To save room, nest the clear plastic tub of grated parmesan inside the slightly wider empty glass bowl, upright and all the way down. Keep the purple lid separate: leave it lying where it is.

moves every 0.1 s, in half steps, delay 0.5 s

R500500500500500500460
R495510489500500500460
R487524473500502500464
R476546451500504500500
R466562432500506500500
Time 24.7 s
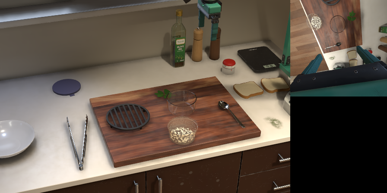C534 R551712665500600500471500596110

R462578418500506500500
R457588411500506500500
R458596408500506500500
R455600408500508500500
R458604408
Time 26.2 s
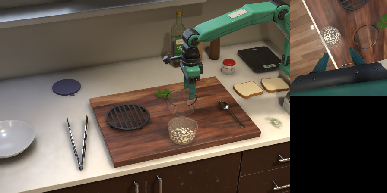C534 R531757625500600500482500598066

hold
hold
R500502500500500500500
hold
hold
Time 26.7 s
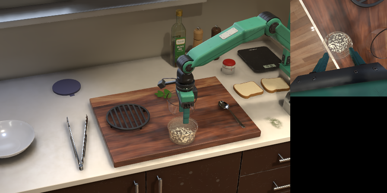C534 R527776616500600500487500599066

R500524500
R497548499
R497558499
R499552498
R499534498
R500520500500500500520
R500510500
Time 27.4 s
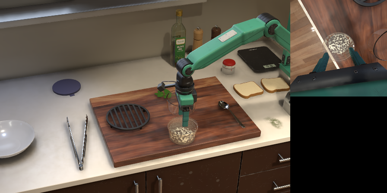C534 R527778616500600500487500599066

hold
hold
hold
hold
hold
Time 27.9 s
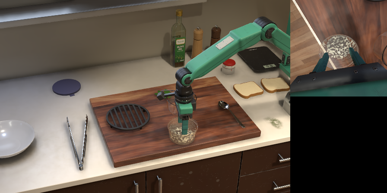C534 R527788615500600500487500599066

R500480500
R499456503
R499424510
R500408522
R502406551
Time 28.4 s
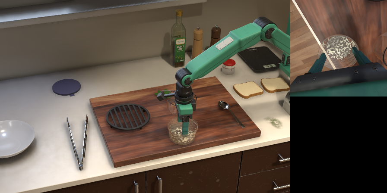C534 R527788615500600500487500599084

R503420583
R504446614
R505472630
R506490639
R506500639
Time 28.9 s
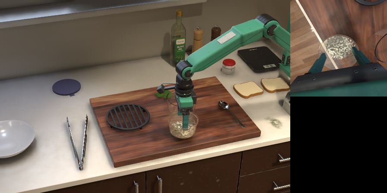C534 R527779617500600500487500599084

R505504630
R505506611
R503508586
R503508560
R501506535
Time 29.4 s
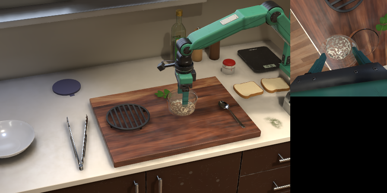C534 R527768638500600500487500599084

R501502516
hold
hold
hold
R500516500
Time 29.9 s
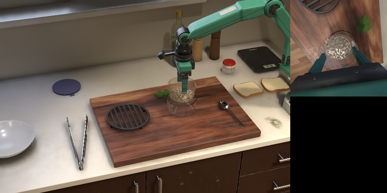C534 R528769660500600500487500599084

R500532500
R501552502
R501560502
R500562500
R500556500
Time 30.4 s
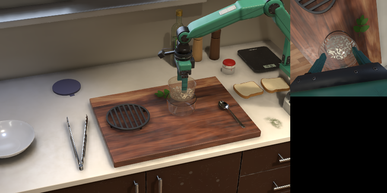C534 R528770662500600500487500599084

R500548500
R500538500
R500526500
R500518500
R500510500
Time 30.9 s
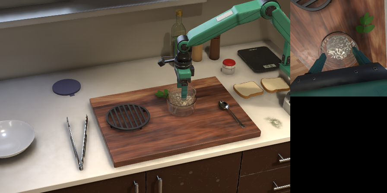C534 R528780662500600500487500599084

hold
hold
R500502500500500500490
hold
hold
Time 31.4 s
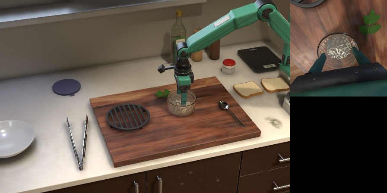C534 R528787662500600500487500599084

hold
R500498500
R500482500
R500462500
R500432500
R500408500
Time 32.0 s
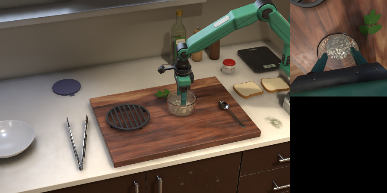C534 R528787662500600500487500599074

R500392500
R500388500500500500537
R500406500
R500430500
R500460500
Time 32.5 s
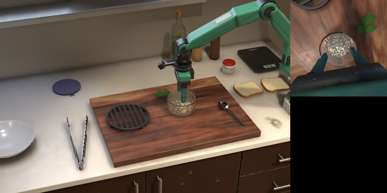C534 R528780662500600500487500599074

R500480500
hold
hold
hold
hold
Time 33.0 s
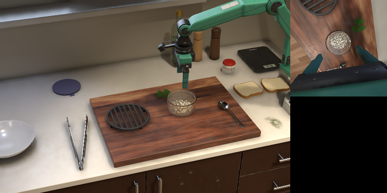C534 R528761662500600500487500599110

hold
hold
hold
hold
hold
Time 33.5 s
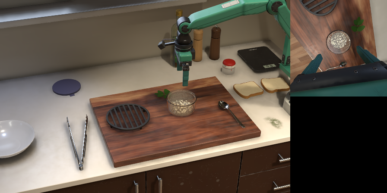C534 R528760662500600500487500599110

hold
hold
hold
hold
hold
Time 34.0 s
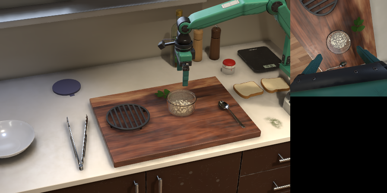C534 R528760662500600500487500599110

done
